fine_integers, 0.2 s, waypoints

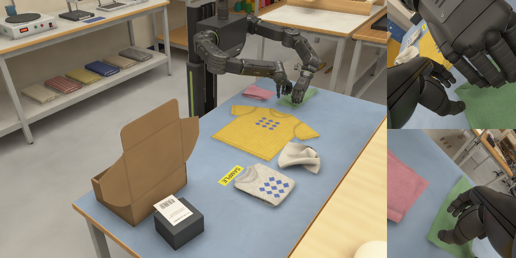R 497 -89 43, 0 1 -100, 0 100 1, 35, tips 13 16 104, 17 63 105, 3 63 105, -11 64 102, -23 66 92. L 585 -90 42, 0 0 -100, 0 100 0, 35, tips 13 -15 105, 18 -63 106, 3 -63 105, -11 -64 102, -23 -65 92. Base. Camera 1201 -1581 882, -56 63 -55, 76 65 -4
49705,-8906,4345,-35,31396,205,3496,1250,1557,10449,1733,6317,10528,336,6309,10523,-1065,6386,10247,-2318,6565,9167,58503,-9019,4199,-4,31399,-68,3535,1273,-1521,10463,1754,-6309,10555,344,-6324,10529,-1092,-6390,10170,-2308,-6529,9176,0,0,0

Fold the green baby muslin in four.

49705,-8906,4545,-22,31389,36,2588,1250,1957,10449,1733,6117,10528,338,6040,10522,-1065,5986,10247,-2318,6165,9167,59500,-5554,6199,5,31414,45,3540,1252,-1437,10494,1750,-6346,10545,298,-6358,10524,-1178,-6277,10252,-2299,-6536,9173,30,-4,1
